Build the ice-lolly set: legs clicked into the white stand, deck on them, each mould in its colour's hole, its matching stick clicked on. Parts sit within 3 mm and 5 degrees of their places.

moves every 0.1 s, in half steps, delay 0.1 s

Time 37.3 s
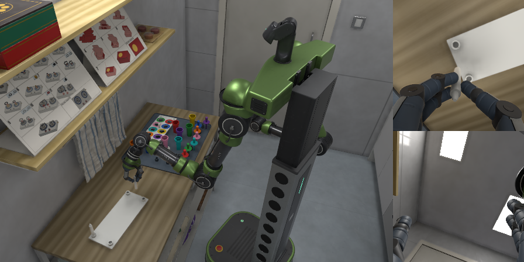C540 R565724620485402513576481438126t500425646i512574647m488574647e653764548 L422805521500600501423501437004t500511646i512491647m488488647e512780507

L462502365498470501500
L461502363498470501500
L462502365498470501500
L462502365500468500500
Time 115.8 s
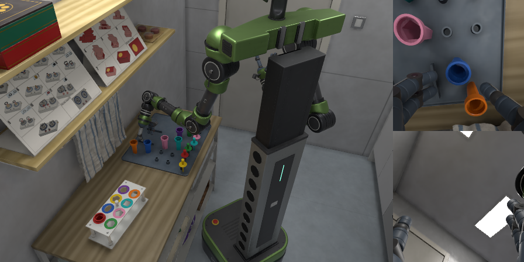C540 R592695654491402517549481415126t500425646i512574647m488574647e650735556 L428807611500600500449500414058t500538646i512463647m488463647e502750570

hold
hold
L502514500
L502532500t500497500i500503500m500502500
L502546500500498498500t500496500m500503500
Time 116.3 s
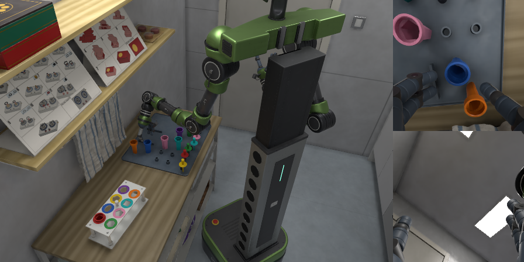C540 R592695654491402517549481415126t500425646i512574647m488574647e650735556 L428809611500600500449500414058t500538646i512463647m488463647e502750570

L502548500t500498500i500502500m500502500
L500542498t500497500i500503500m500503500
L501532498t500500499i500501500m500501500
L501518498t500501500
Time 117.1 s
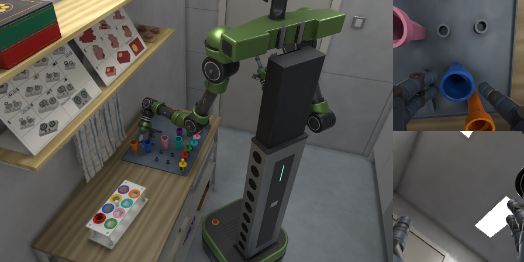C540 R592695654491402517549481415126t500425646i512574647m488574647e650735556 L428818611501600500450500413053t500536645i512466647m488466647e501749571

Lt500495500i500505500m500505500
Lt500495500i500505500m500505500
Lt500495500i500505500m500505500
Lt500495500i500505500m500505500
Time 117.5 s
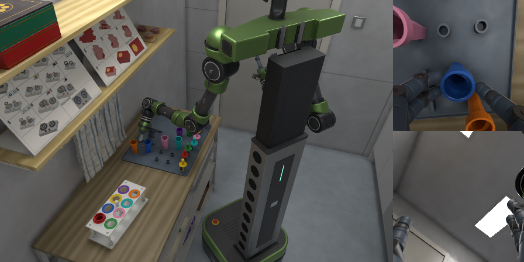C540 R592695654491402517549481415126t500425646i512574647m488574647e650735556 L428818611501600500450500413042t500530645i512471647m488471647e501749571

Lt500499500i500501500m500501500
Lt500496499i500503499m500503499
hold
Lt500494499i500505499m500504499
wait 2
L501472498
L501446496
L499416488
L495404472500496500500
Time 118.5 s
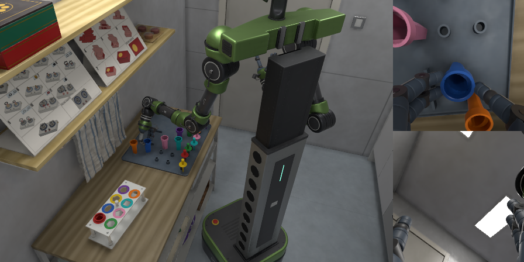C540 R592695654491402517549481415126t500425646i512574647m488574647e650735556 L427813611501600500450500413039t500529646i512472647m488472647e502750570

L487412441500492500500
L479430410500486500500
L473454383498484500500
L468466372498482500500
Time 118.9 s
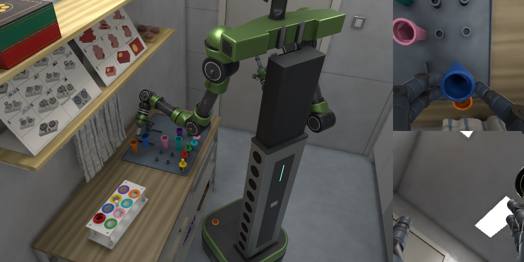C540 R592695654491402517549481415126t500425646i512574647m488574647e650735556 L426800603501600500454501411039t500529646i512472647m488472647e503751567

L467474368498482500500
L467476368500480500500
L467476368500480500500
L469478368500480500500
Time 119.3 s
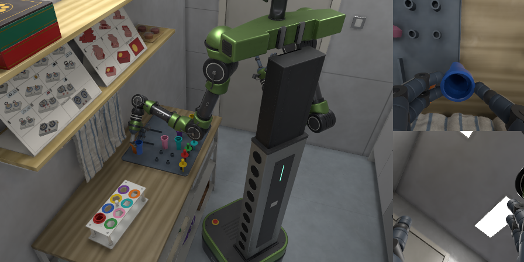C540 R592695654491402517549481415126t500425646i512574647m488574647e650735556 L419794578501600501465501406039t500529646i512472647m488472647e503752559

L469478368498480500500
L469478368498480500500
L467476368498482500500
L467476370498482500500
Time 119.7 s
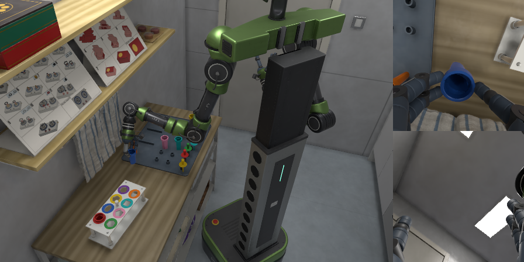C540 R592695654491402517549481415126t500425646i512574647m488574647e650735556 L414791558501600501475501403039t500529646i512472647m488472647e501752556

L467476370498482500500
L467476370498480500500
L467474368498480500500
L467476368498480500500
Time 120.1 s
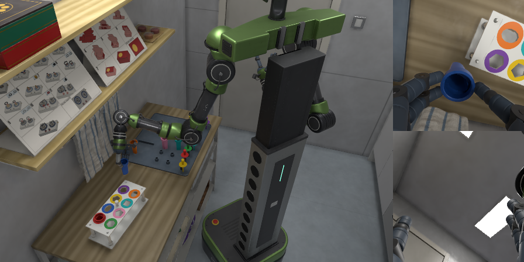C540 R592695654491402517549481415126t500425646i512574647m488574647e650735556 L408788536501600501486501401039t500529646i512472647m488472647e494750551

L469476368498480500500
L469476368498480500500
L469476370498482500500
L468478372499482502500
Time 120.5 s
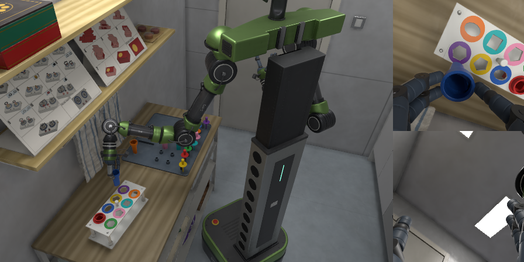C540 R592695654491402517549481415126t500425646i512574647m488574647e650735556 L402784513501600500498500400039t500529646i512472647m488472647e485746544

L470494382499482502500
L474512397500484502500
L484536428500488500500
L491546457
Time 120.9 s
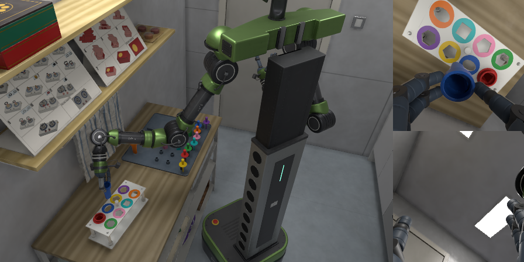C540 R592695653491402517549481415126t500425646i512574647m488574647e650735556 L396783490501600501509501400039t500529646i512472647m488472647e475739533

L498538482
hold
hold
hold
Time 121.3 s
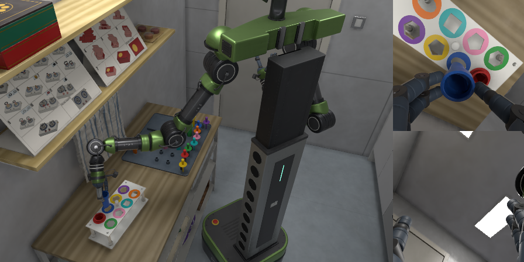C540 R592695653491402517549481415126t500425646i512574647m488574647e650735556 L395789486501600501511501401039t500529646i512472647m488472647e474738532

hold
L502498501
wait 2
L503498503
hold
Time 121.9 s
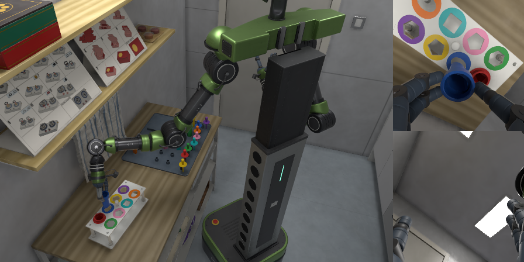C540 R592695653491402517549481415126t500425646i512574647m488574647e650735556 L395789487501600500511500401039t500529646i512472647m488472647e474738532

hold
hold
L504512499
L508528498
L508548498
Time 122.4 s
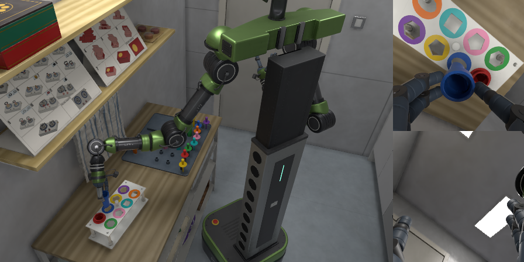C540 R592695653491402517549481415126t500425646i512574647m488574647e650735556 L395790487501600500511500401039t500529646i512472647m488472647e475739532

L506560499
L502568500
L502568500
L502560500
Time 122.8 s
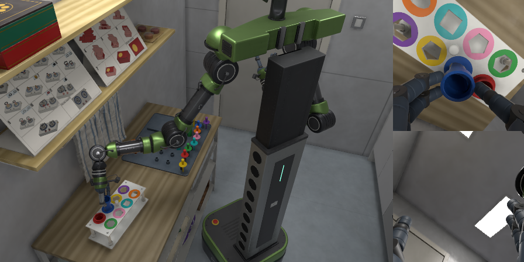C540 R592695653491402517549481415126t500425646i512574647m488574647e650735556 L396799487501600500511500401039t500529646i512472647m488472647e475739532

L502550501
L502536501
L502528501
hold
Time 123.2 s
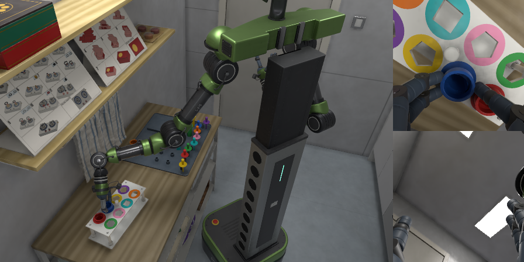C540 R592695653491402517549481415126t500425646i512574647m488574647e650735556 L396809486501600500511500401039t500529646i512472647m488472647e474738532

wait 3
Lt500497500i500502500m500502500
Lt500499500i500501500m500501500
Lt500502500i500498500m500498500
Lt500503500i500497500m500497500
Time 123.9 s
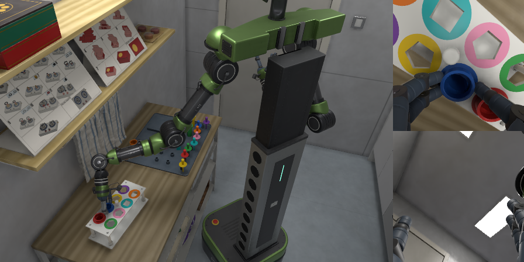C540 R592695653491402517549481415126t500425646i512574647m488574647e650735556 L396811486501600500511500401041t500529646i512472647m488472647e474738532

Lt500504500i500496500m500496500
Lt500504500i500496500m500496500
hold
Lt500501500
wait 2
L502484501
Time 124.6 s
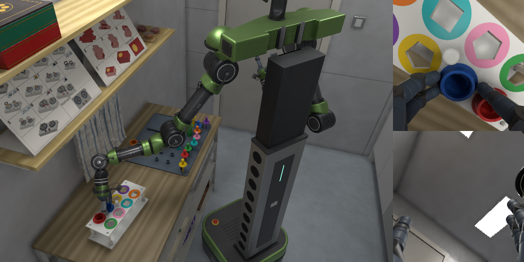C540 R592695653491402517549481415126t500425646i512574647m488574647e650735556 L396811486501600500511500401050t500534646i512467647m488467647e474738532

L502458501
L508436515500502500500t500504500i500496500m500496500
L515426535500508500500
L529440567500518500500
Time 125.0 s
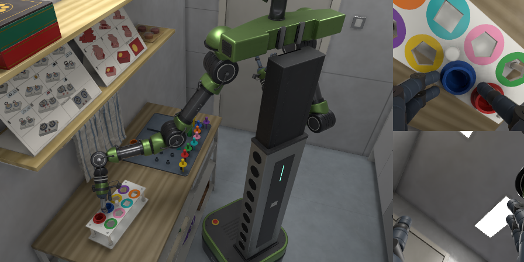C540 R592695653491402517549481415126t500425646i512574647m488574647e650735556 L396806487500600500511500401051t500535646i512466647m488467647e475739532

L541464597500528500500
L551488619500534498500
L555502628500536498500
L557506630500538500500
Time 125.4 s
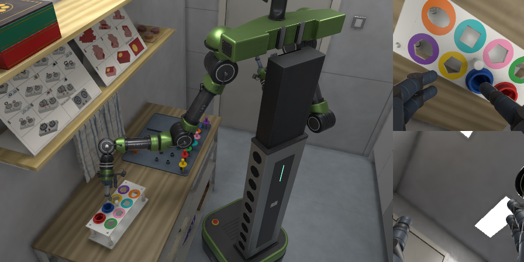C540 R592695653491402517549481415126t500425646i512574647m488574647e650735556 L403798504501600500494500400057t500538646i512463647m488463647e489748542

L557510630502538500500
L557510630502538500500
L556510630502536500500
L557508630502536500500
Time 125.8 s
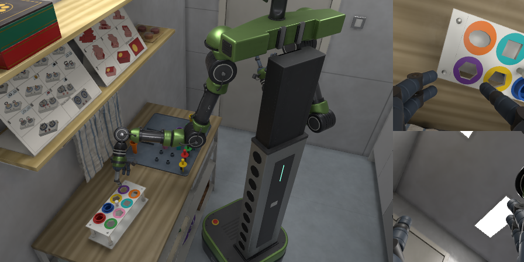C540 R592695654491402517549481415126t500425646i512574647m488574647e650735556 L411800523501600499475500403058t500538646i512463647m488463647e501752548

L557508630502536500500
L557508630502538500500
L556510630502538500500
L556510630502538500500
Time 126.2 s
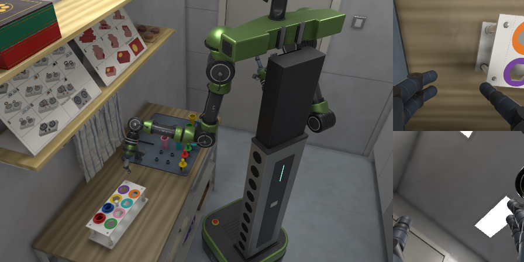C540 R592695654491402517549481415126t500425646i512574647m488574647e650735556 L421801546501600499455500411058t500538646i512463647m488463647e513754551

L556510630502536500500
L556510630502536500500
L555510628502538500500
L555510628502538500500
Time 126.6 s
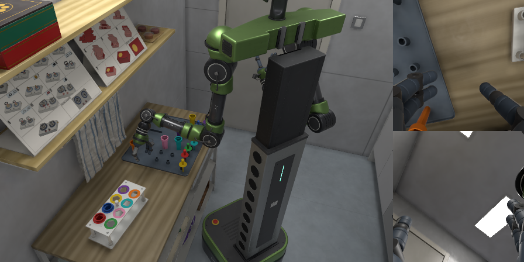C540 R592695654491402517549481415126t500425646i512574647m488574647e650735556 L430803568501600499436500423058t500538646i512463647m488463647e521755551

L556510630502538500500
L556508630502536500500
L556508630502536500500
L554508631502536500500
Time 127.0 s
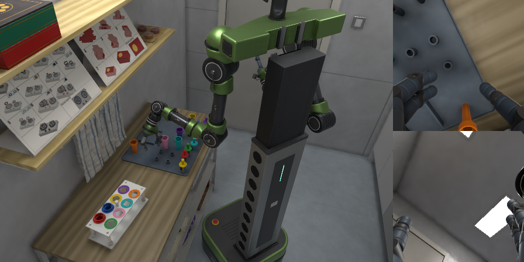C540 R593695654491402517549481415126t500425646i512574647m488574647e650735556 L439805590501600499421500439058t500538646i512463647m488463647e523755551

L553510629502538500500
L548508618502534500500
L541508599502528500500
L529504567502518500500
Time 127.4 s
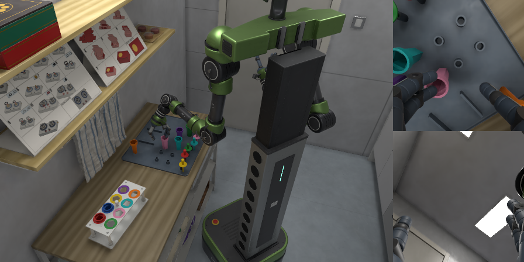C540 R592695654491402517549481415126t500425646i512574647m488574647e650735556 L449807614500600499408500460058t500538646i512463647m488463647e520755556

L515502535502510500500
hold
hold
hold
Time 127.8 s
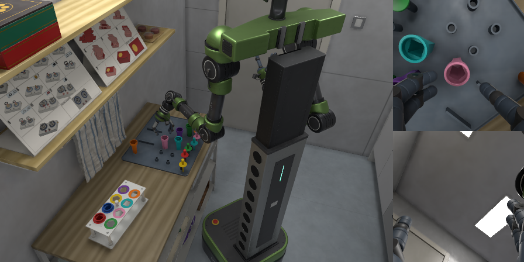C540 R593695654491402517549481415126t500425646i512574647m488574647e650735556 L452807621500600499406500465058t500538646i512463647m488463647e519755558

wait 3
L500500498
hold
hold
L501516498
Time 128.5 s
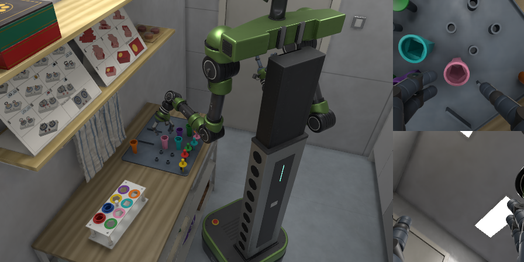C540 R592695654491402517549481415126t500425646i512574647m488574647e650735556 L452807621500600500406500465058t500538646i512463647m488463647e519755558

L503532497t500499500i500501500m500501500
L503546497t500496499i500503499m500503499
L504548499t500498500i500502500m500502500
L502540500t500496499i500503499m500503499
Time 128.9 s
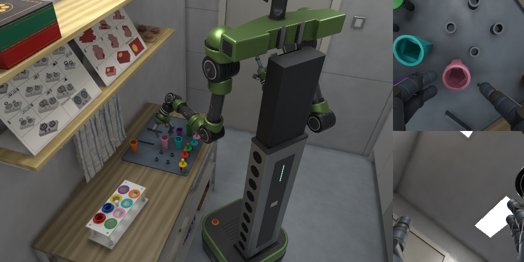C540 R592695654491402517549481415126t500425646i512574647m488574647e650735556 L452812621501600499406500465056t500537646i512464647m488464647e520755557

L502532500t500500501i500501500m500501500
Lt500501500
L501508498t500501500m500499500
hold
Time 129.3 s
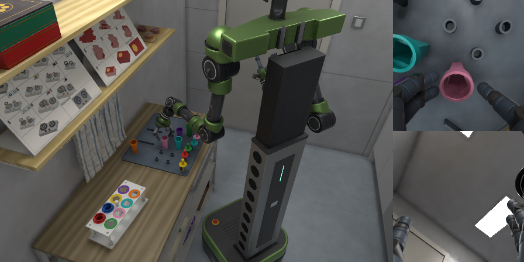C540 R592695654491402517549481415126t500425646i512574647m488574647e650735556 L452818621501600500406500465052t500535646i512466646m488466646e519755558

Lt500495500i500504500m500504500
Li500505500
Lt500495500
Lt500495500i500505500m500504500
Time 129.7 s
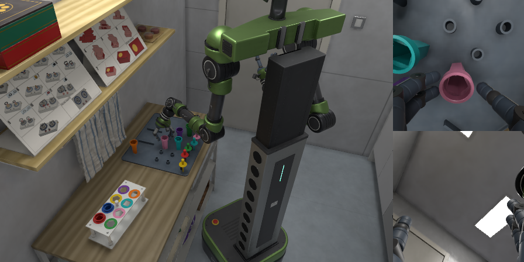C540 R592695654491402517549481415126t500425646i512574647m488574647e650735556 L452818620500600500406500465047t500532646i512468647m488468646e520755558

Lt500495500i500505500m500504500
Lt500495500i500505500m500504500
Lt500499500i500501500m500500501
Lt500496499i500502500m500502500
Lt500495498i500503499m500503499
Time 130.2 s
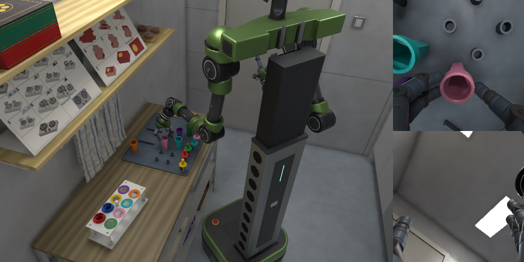C540 R593695654491402517549481415126t500425646i512574647m488574647e650735556 L452818620500600500406500465040t500529646i512472647m488471647e520755558

Li500504499m500504499
Lt500495499i500505499m500504499
hold
hold
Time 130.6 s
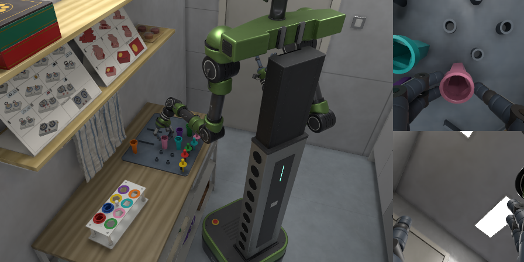C540 R592695654491402517549481415126t500425646i512574647m488574647e650735556 L452818620500600500406500465039t500528645i512472647m488471647e520755557

L500474500
L500448498
L497416488
L493404473500498500500
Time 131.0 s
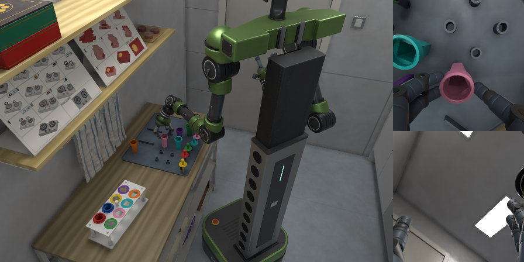C540 R592695654491402517549481415126t500425646i512574647m488574647e650735556 L452811620500600500406500465039t500528645i512472647m488471647e520755557

L485412442500494500500
L476432413500490500500
L468456388500486500500
L462468375500486500500
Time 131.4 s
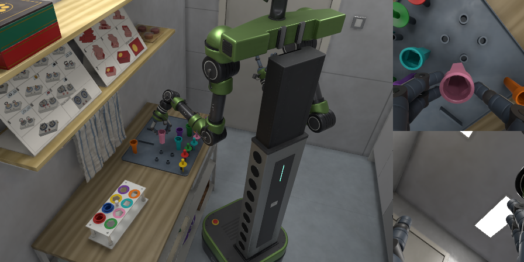C540 R593695654491402517549481415126t500425646i512574647m488574647e650735556 L448799608500600500408500461039t500528645i512472647m488471647e523755552

L461476370500484500500
L461478370500484500500
L463480371500484500500
L463480371498486500500
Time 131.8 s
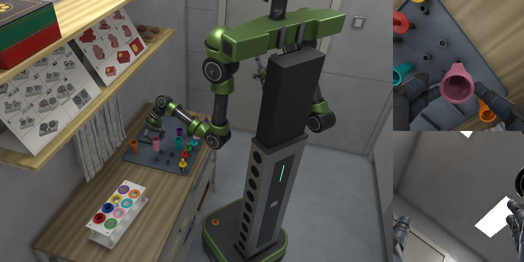C540 R592695654491402517549481415126t500425646i512574647m488574647e650735556 L442795586501600501412501453039t500528645i512472647m488471647e528755548

L461480372498486500500
L461478372498484500500
L461480372498484500500
L461478372500484500500
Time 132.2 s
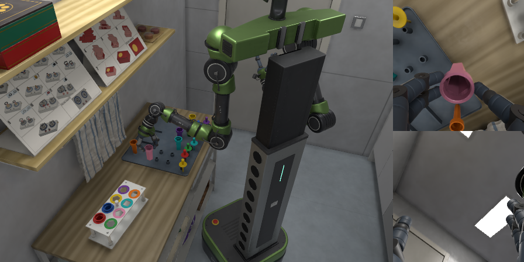C540 R593695654491402517549481415126t500425646i512574647m488574647e650735556 L436792566501600501416501446039t500528645i512472647m488471647e530755548

L461480372498486500500
L461478372498486500500
L461480372498486500500
L461478370500484500500
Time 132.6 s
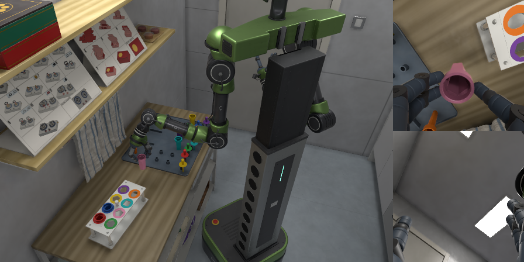C540 R592695654491402517549481415126t500425646i512574647m488574647e650735556 L429788544501600501421502439039t500528645i512472647m488471647e526755550

L461478370500484500500
L463478371498484500500
L463478371498484500500
L463478371498484500500
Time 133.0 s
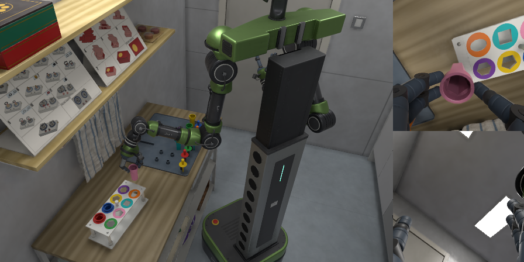C540 R592695654491402517549481415126t500425646i512574647m488574647e650735556 L422784519501600502428502431039t500528645i512472647m488471647e514754547

L461478372500486500500
L461478372498486500500
L461480372498486500500
L464486375498484499500
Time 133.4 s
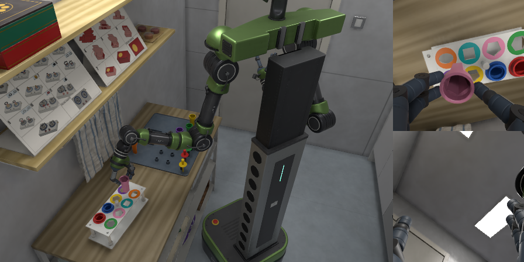C540 R592695653491402517549481415126t500425646i512574647m488574647e650735556 L416782500501600502433502426039t500528645i512472647m488471647e505753542

L469506392500486500500
L476528413500490500500
L486548446498494500500
L493554473
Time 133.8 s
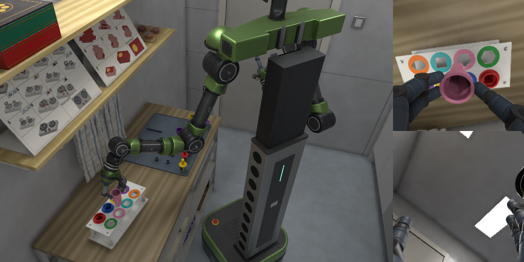C540 R592695653491402517549481415126t500425646i512574647m488574647e650735556 L410784482502600503439503421039t500528645i512472647m488471647e495749534

L500542492498498500500
hold
hold
hold
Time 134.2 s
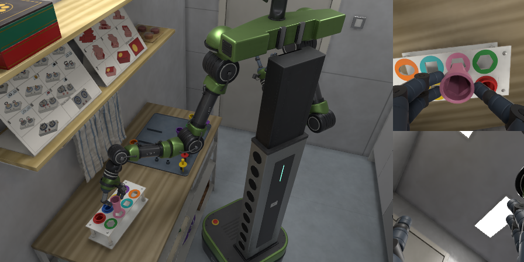C540 R592695653491402517549481415126t500425646i512574647m488574647e650735556 L409790480502600502440503420039t500528645i512472647m488471647e494748533

hold
hold
hold
L501498504
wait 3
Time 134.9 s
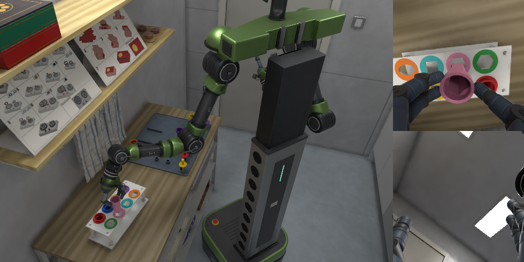C540 R592695653491402517549481415126t500425646i512574647m488574647e650735556 L409790480502600502440502420039t500528645i512472647m488471647e494748533

L508512500
L512528497498500500500
L512550497
L506560499
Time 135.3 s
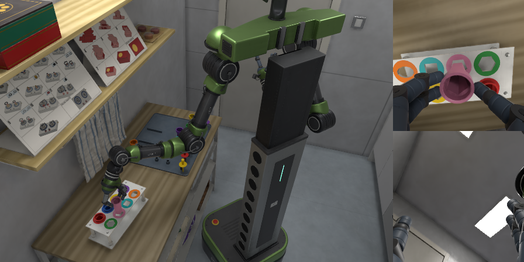C540 R592695653491402517549481415126t500425646i512574647m488574647e650735556 L410793480502600501440502420039t500528645i512472647m488471647e495749534

L502566501
L502566501
L502558501
L502548501
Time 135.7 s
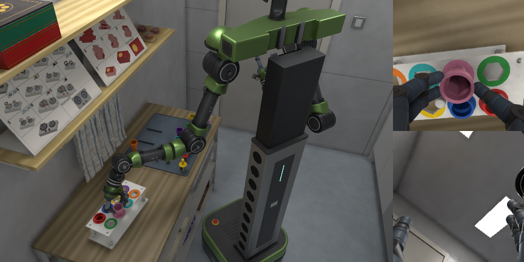C540 R592695653491402517549481415126t500425646i512574647m488574647e650735556 L411804479502600501440502420039t500528645i512472647m488471647e496749534

L502536501
L502526501
hold
L502506500
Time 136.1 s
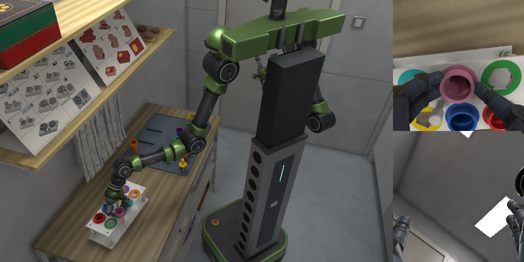C540 R592695653491402517549481415126t500425646i512574647m488574647e650735556 L411811480502600501440502420039t500528645i512472647m488471647e496749534

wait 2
Lt500497500i500504499
Lt500499500i500501500m500501500
Lt500501500i500499500m500499500
Lt500502500i500498500m500498500
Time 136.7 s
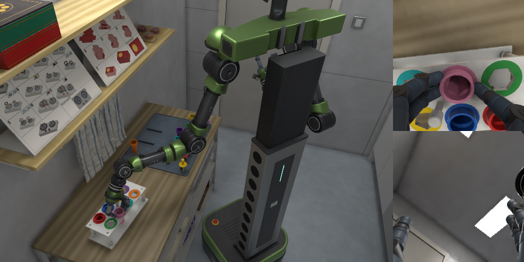C540 R592695653491402517549481415126t500425646i512574647m488574647e650735556 L411811479501600501440501420039t500527645i512472647m488471647e496749534

Lt500504500i500497500m500497500
Lt500505500i500496500m500496500
Lt500505500
Lt500504500m500499500
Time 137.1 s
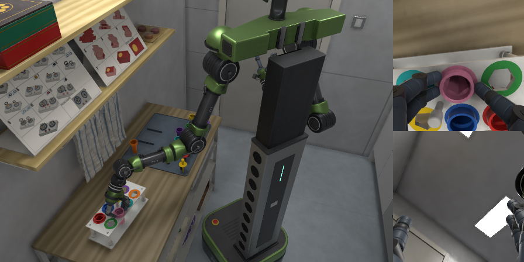C540 R592695653491402517549481415126t500425646i512574647m488574647e650735556 L411811479501600501440501420047t500531645i512467647m488467647e496749534

Lt500504500
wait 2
L500498502t500502501
L500494502
L501474504
L504452509500502500500t500505500i500496500m500496500
